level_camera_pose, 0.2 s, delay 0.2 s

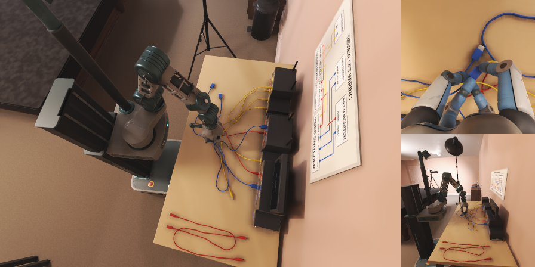R -29 1010 380, 5 100 -6, 81 0 59, 2, tips 0 -11 159, 45 0 158, 0 10 157, 8 0 143. Base. Camera 1064, -9 92 38, 100 10 0
R493753345505600494581500559002t500500500i500500500m500500500r500500500 B500500500

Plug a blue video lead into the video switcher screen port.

R493753345505600494581500559000t500507497i493500500m500493496r500500501
